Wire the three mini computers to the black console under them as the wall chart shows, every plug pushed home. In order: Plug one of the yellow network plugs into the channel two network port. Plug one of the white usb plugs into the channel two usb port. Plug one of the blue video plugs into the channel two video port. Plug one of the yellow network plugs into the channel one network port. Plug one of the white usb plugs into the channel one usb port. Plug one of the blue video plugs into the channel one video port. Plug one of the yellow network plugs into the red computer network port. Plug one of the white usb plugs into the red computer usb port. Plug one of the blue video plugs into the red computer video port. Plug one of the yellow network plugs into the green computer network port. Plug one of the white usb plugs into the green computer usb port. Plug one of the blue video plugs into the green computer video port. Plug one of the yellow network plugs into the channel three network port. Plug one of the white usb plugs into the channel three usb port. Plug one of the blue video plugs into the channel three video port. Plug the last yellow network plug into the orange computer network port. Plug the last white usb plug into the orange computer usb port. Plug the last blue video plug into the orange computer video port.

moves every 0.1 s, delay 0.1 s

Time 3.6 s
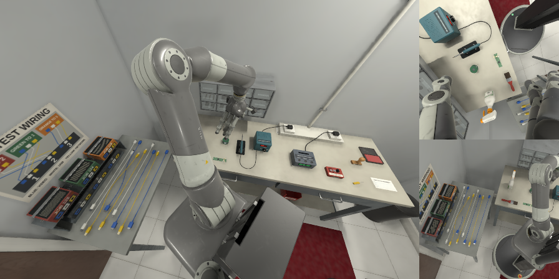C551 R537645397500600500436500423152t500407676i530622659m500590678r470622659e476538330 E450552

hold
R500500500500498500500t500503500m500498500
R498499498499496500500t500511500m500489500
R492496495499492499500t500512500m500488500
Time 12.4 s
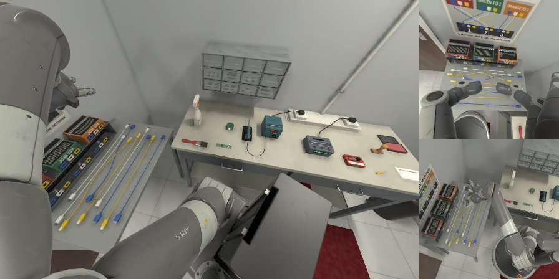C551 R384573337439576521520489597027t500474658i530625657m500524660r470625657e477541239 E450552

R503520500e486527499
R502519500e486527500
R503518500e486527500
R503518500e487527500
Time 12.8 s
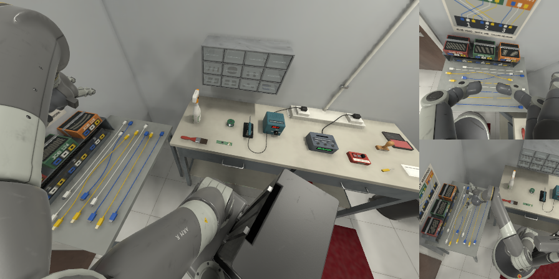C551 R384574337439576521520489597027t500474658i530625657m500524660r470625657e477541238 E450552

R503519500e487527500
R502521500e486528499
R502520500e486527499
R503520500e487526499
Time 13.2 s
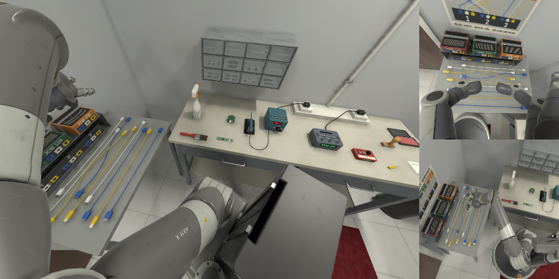C551 R384573337439576521520489597027t500474658i530625657m500524660r470625657e477541238 E450552

R503518500e487526499
R503519500e487526499
R503518500e487526500
R502518500e487526500
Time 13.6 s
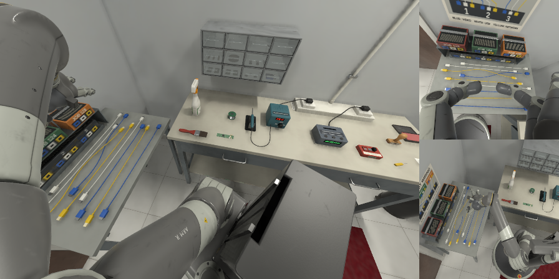C551 R384574337439576521520489597027t500474658i530625657m500524660r470625657e477542238 E450552

R502519500e487526499
R503519500e487526499
R503518500e488526500
R503519500e488527500
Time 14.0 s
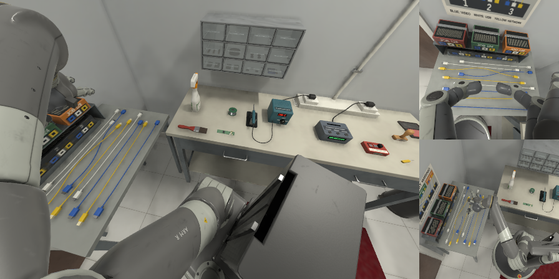C551 R384573337439576521520489597027t500474658i530625657m500524660r470625657e476541238 E450552

R502521500e487527499
R502520500e487526499
R503519500e488526499
R503518500e488526500
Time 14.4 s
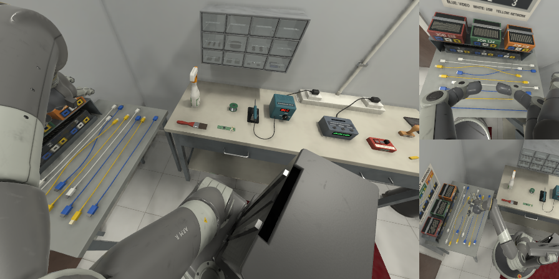C551 R384573337439576521520489597027t500474658i530625657m500524660r470625657e476543238 E450552

R502516500e488526500
R502513500e488524501
R503510500e489519501
R503507500e488514500
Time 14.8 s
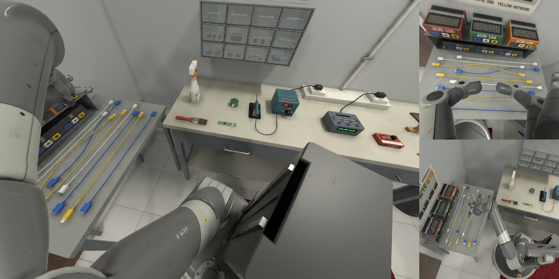C551 R383571336439576521520489597027t500474658i530625657m500524660r470625657e476542239 E450552

R502504500e488510499
Re488507499
hold
R503500500
hold
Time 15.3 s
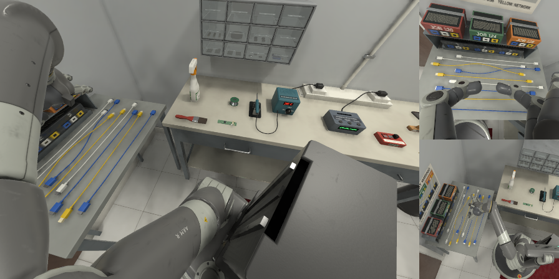C551 R383572336439576521520489597027t500474658i530625657m500524660r470625657e476542239 E450552

hold
E506499
E525496
E554491
E587486
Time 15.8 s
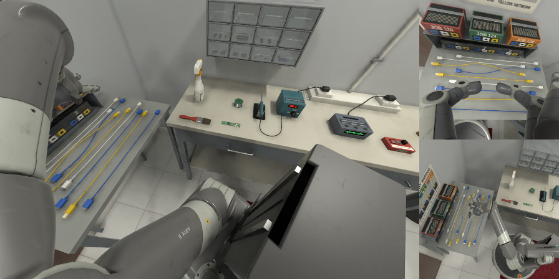C550 R390572343440576525526489596027t500474658i530625657m500524660r470625657e476542240 E453552

E615482
E635478
E643477
E640477
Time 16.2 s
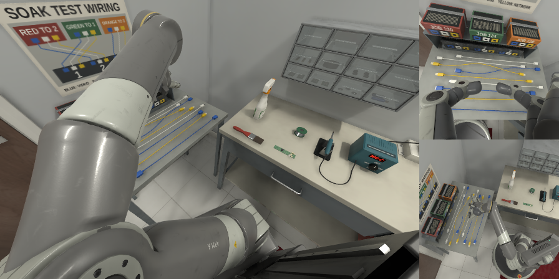C546 R456573383460576551569489571027t500474658i530625657m500524660r470625657e482543250 E482547

E624480
E599484
E564490
hold
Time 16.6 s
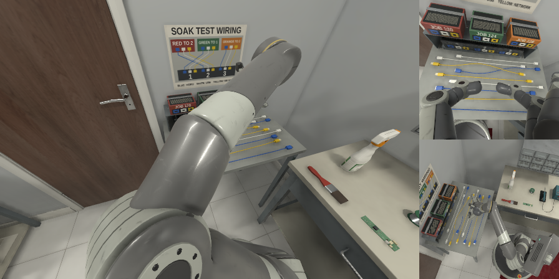C542 R542574383492576564596489524027t500474658i530625657m500524660r470625657e494545257 E514542

hold
hold
hold
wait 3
R499498498500499500500
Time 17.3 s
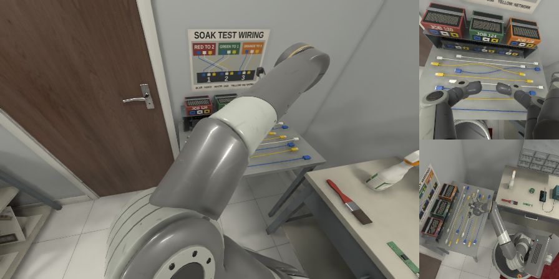C542 R548574381495576565597489520027t500474658i530625657m500524660r470625657e495545257 E517541

R497497499500497500500
R493497500500493500500
R488498500500490500500
R483503501500488500500e502501510
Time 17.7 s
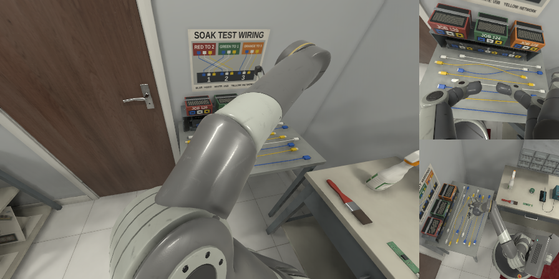C542 R546573382491577564596489527027t500474658i530625657m500524660r470625657e497543257 E517541

R479508502501486500500e498504515
R479513503501485500500e501501513
R480516502500485501500e507497511
R480518501500485501500
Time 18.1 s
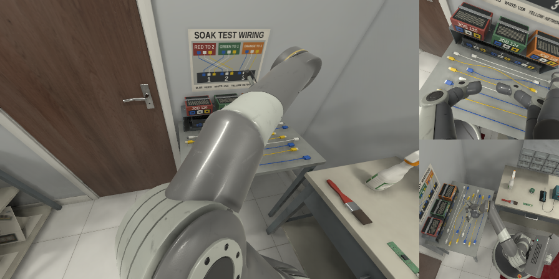C542 R535579384475576560586489550027t500474658i530625657m500524660r470625657e501540257 E517541

R480519502500485500500
R481519501500485500500
R482519501501485500500
R482519501501485500500
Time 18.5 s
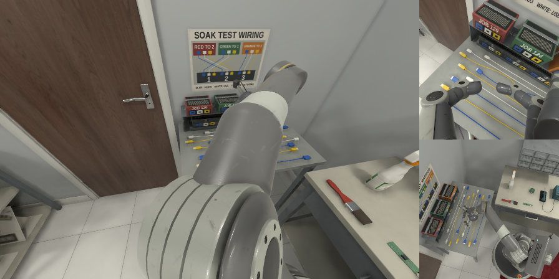C542 R525588386462576552572489569027t500474658i530625657m500524660r470625657e509536257 E517541

R482519501500486500500
R482519501500486501500
R482519500500485501500e512500525
R483520500501485500500
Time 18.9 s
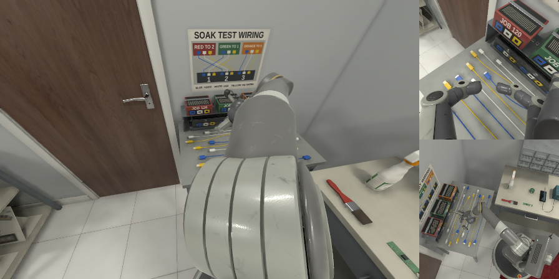C542 R517596387451576543557490582027t500474658i530625657m500524660r470625657e517533261 E517541

R484520501501486500500
R483521501500486500500
R484522502500486500500
R484523502501486500500
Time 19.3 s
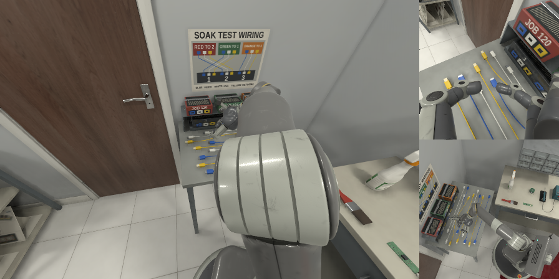C542 R509606388443576530536490593027t500474658i530625657m500524660r470625657e522533269 E517541

R484523501501485500500
R486523501500485500500
R487524501500486500500
R488524501500486500500e483526539
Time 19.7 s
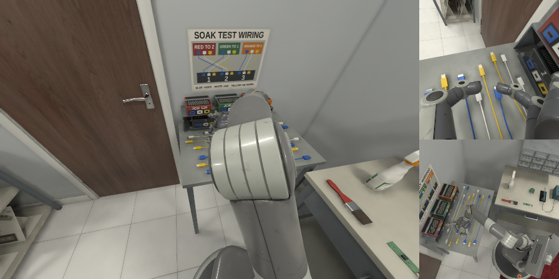C542 R502616390438576517514490599027t500474658i530625657m500524660r470625657e521537280 E517541

R491522500500487500500e485527537
R494519500500489500500e489524532
R496515500500492501500e491522528
R498509499501495501500
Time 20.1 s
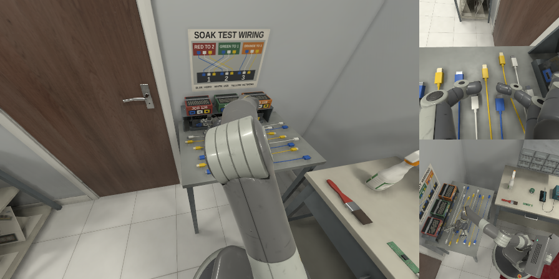C542 R498626390436576504495490599027t500474658i530625657m500524660r470625657e519543291 E517541

R500505499501497500500
R501501498
hold
R501500499
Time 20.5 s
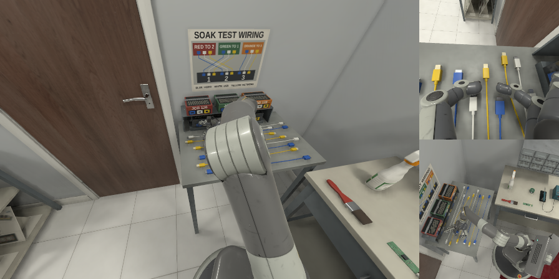C542 R497628390435576502491490599027t500474658i530625657m500524660r470625657e519545294 E517541

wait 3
R501499498
R502499497
hold
hold
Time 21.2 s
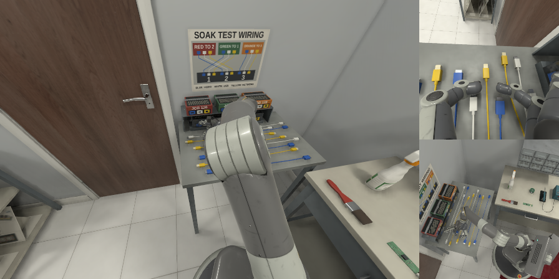C542 R497628390435576502491490599027t500474658i530625657m500524660r470625657e519545293 E517541

hold
R498503499500499500500
R495507498500498500500
R493513498500497500500
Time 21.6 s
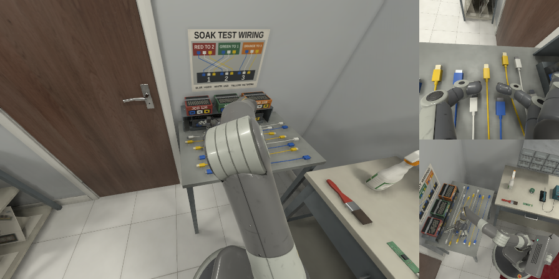C542 R497629390435576501490490599027t500474658i530625657m500524660r470625657e519545294 E517541

R493515498500497500500
R496513498500498500500
R499507498
R499504498
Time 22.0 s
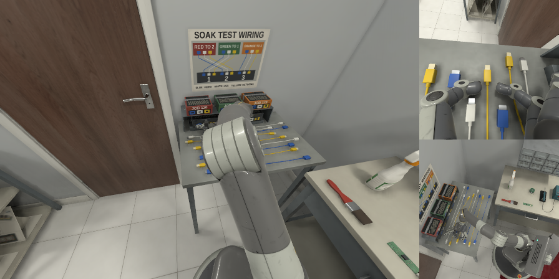C542 R494634389435576499486489598027t500474658i530625657m500524660r470626655e518547296 E517541

R496503498
R492502497r500497503
R489502496r500495504
R492504497r500495505
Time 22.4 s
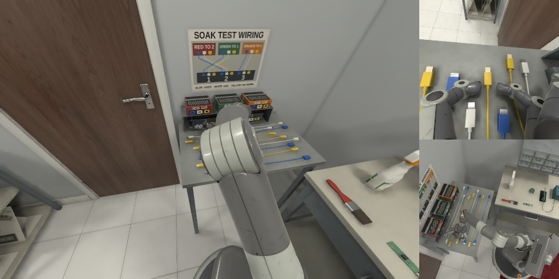C542 R491635389435576500487488598027t500474658i530625657m500524660r470628654e517547295 E517541

R498506498r500495504e486518515
R502504499
R502504498
R502504499r500497503
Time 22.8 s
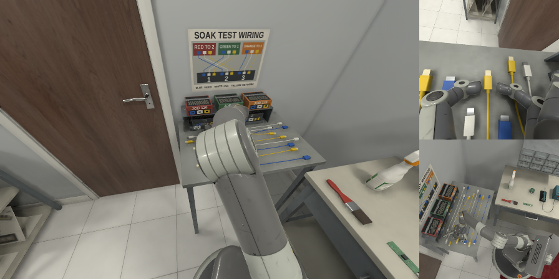C542 R490636389435576499486489598027t500474658i530625657m500524660r470625657e515548295 E517541

Rr500496504
Rt500500501
Rr500497503
Rt500504501m500496500r500498502
Rm500495500r500499501
Rt500504500r500499500
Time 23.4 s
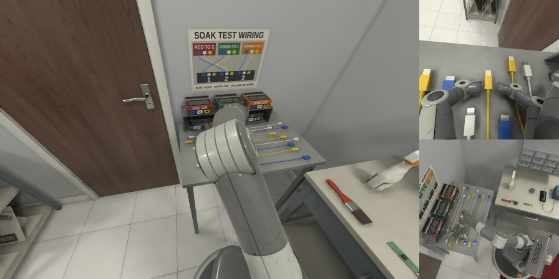C542 R490636389435576500486488598023t500476658i530625657m500522660r470625656e515548295 E517541

Rt500503500m500495500
Rt500503500m500495500
Rm500495500
Rt500503500m500495500
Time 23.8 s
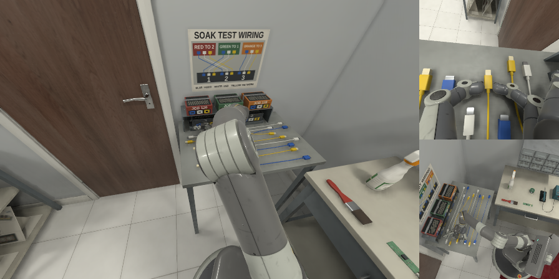C542 R490636389435576500485488598013t500480658i530625657m500516660r470624658e515548295 E517541

Rt500502498i500499501m500495497
Rt500509495i500494505m500484490r500497502
Rt500515491i500493506m500475483r500494505
Rt500517490i500492506m500474482r500490508
Rt500519489i500492506m500473482r500489509
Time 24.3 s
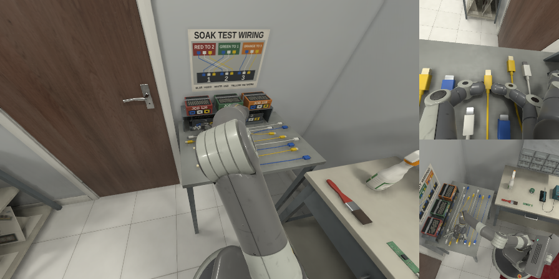C542 R490636389435576500485487598010t500480657i530620661m500514659r470622659e515548295 E517541

Ri500492506r500491507
Ri500492505
Ri500492505r500491507
Ri500509493r500506495
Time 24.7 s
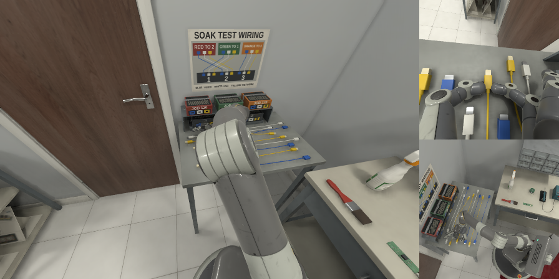C542 R490636389435576500486487598010t500481658i530611668m500514659r470618663e515548295 E517541

Ri500516488r500510491
Rr500512488
Ri500510492m500472481r500510490
Rr500504495
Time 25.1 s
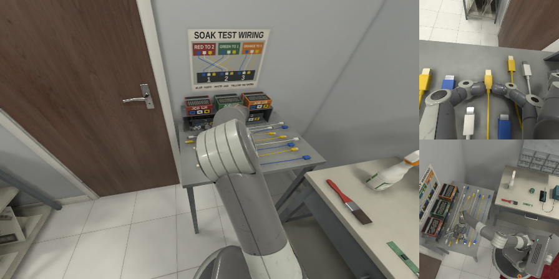C542 R490636389435576499486489598010t500481657i530621659m500514659r470625656e515548295 E517541

Rr500501500
Rr500496504
hold
hold
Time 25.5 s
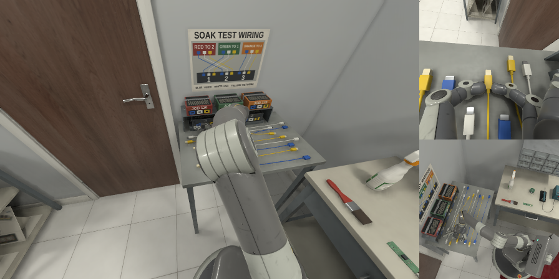C542 R490636389435576499486490598010t500481657i530627655m500514659r470626656e515548296 E517541

hold
hold
hold
R500501497
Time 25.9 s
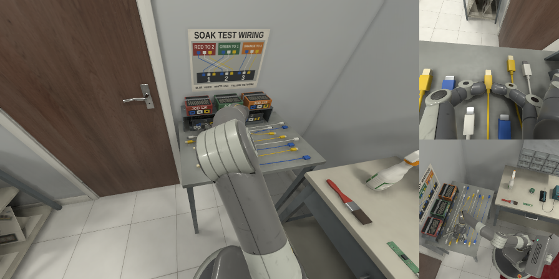C542 R490636389435576499486490598010t500481657i530627655m500514659r470624657e515548296 E517541

R501499497
R502492498500503500500
R504485499500506500500
R508479499500509500500
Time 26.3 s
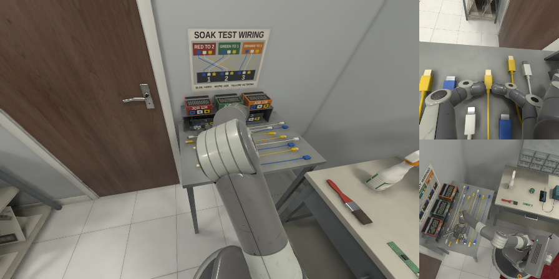C542 R491635388435576500488490599010t500481658i530627655m500514659r470624658e516547294 E517541

R513477500500511500500
R517477500500514500500
R520479501500515500500e490501494
R522481501499516500500
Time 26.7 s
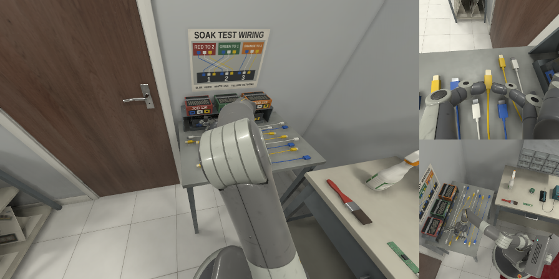C542 R496625389436576511505490599010t500481658i530627655m500514659r470624658e518542287 E517541

R524483503499516500500
R526485503500516500500
R527487504500516499500
R527489505500515499500
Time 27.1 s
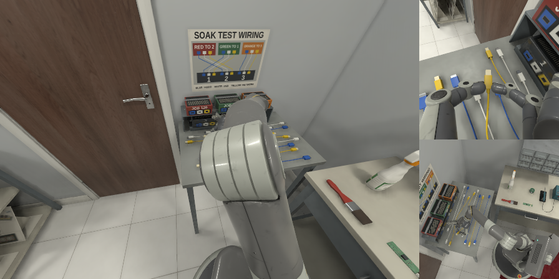C542 R506618391440576525530492595010t500481658i530627655m500514659r470623658e518538280 E517541

R527492506500515500500e483511508
R527494508500516500500
R526497510500516500500
R526499511500516500500
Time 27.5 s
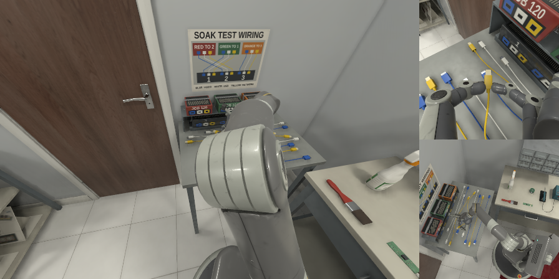C542 R518614395448577538552493585010t500481658i530627655m500514659r470623658e517538277 E517541

R527501513500516500500
R524504514500516500500
R523506515500516500500
R522507516500516500500
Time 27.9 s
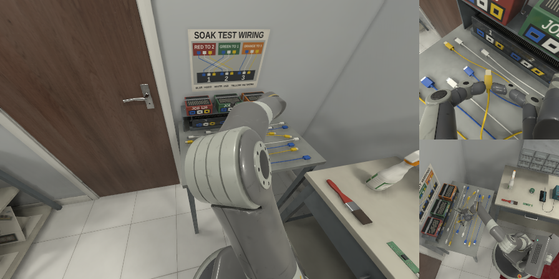C542 R530615402459577549571494570010t500481658i530627655m500514659r470623658e513541280 E517541

R522508517500516500500e473529525
R520509518500517500500
R518510519501517500500
R517510519501516500500
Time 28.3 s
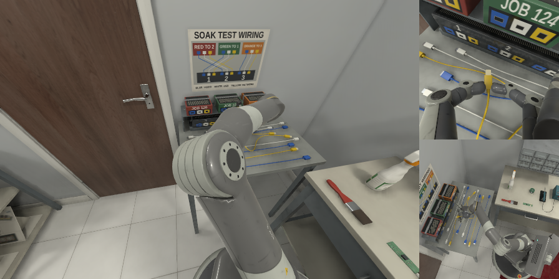C542 R539619410472577557587495550010t500481658i530627655m500514659r470623658e506548287 E517541

R515510520500516500500
R512510520500515500500
R509510519501514499500
R507508516501511500500e481536521
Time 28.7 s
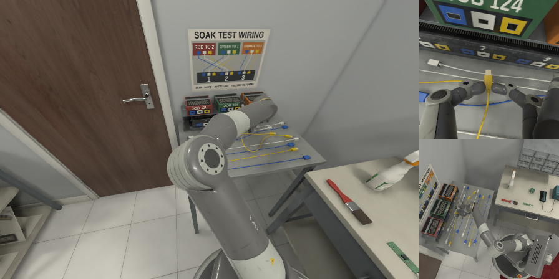C542 R546623420486578561596496528010t500481658i530627655m500514659r470623658e500558295 E517541

R504505512501508500500e486531518
R503504507501506500500
R501501502
R500500500
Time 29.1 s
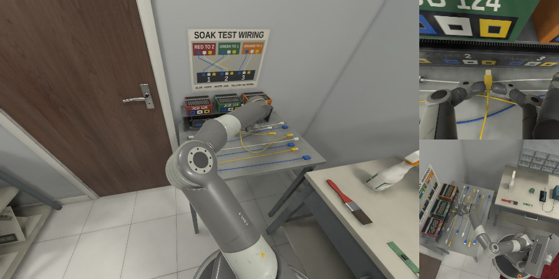C542 R548626426494578563599496514010t500481658i530627655m500514659r470623658e496566300 E517541

hold
hold
hold
R501499500
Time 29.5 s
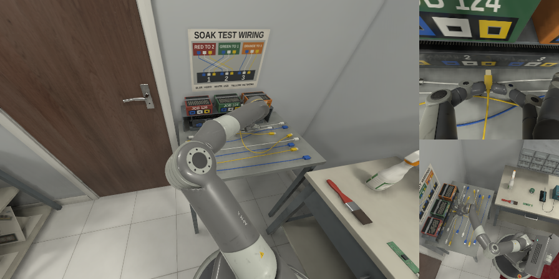C542 R548626427495577563599496513010t500481658i530627655m500514659r470623658e496566300 E517541

R501499503
R500500506
R500500508
R499499508
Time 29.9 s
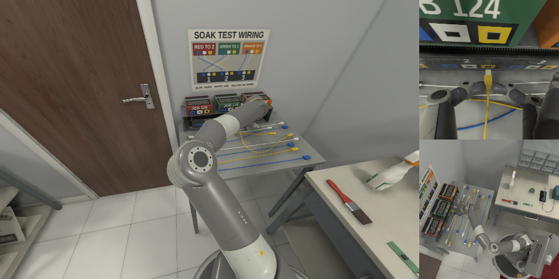C542 R548626429495577563599496514010t500481658i530627655m500514659r470623658e496567301 E517541

R500499505
R500499503
hold
hold
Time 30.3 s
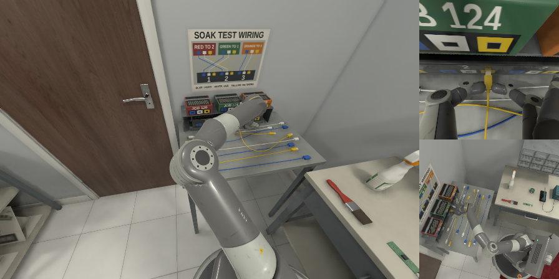C542 R547626432495577563599496514010t500481658i530627655m500514659r470623658e497568304 E517541

R501499500
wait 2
R500499501
R500500503
R500500505
R499500506
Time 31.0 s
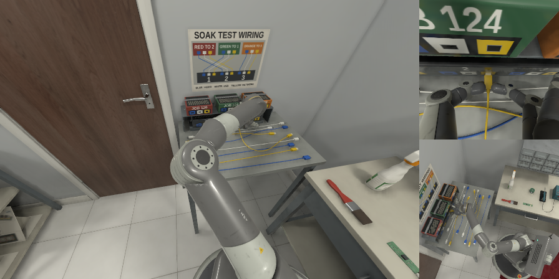C542 R547626433495577563599496514010t500481658i530627655m500514659r470623658e497569304 E517541

R499501507
R500501506
R500501503
hold
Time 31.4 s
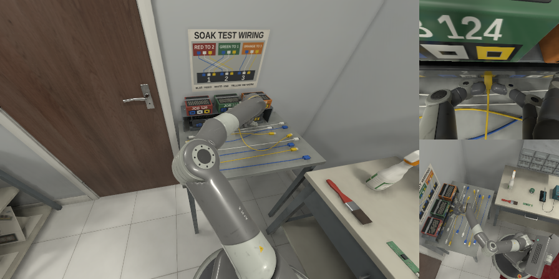C542 R547626435495577563599496514010t500481657i530627655m500514659r470623658e498569306 E517541

hold
R500501503500500499500t500509495m500485492
R500501502t500501500m500499500
R501500501t500498500m500501500
R501500499t500497500m500503500
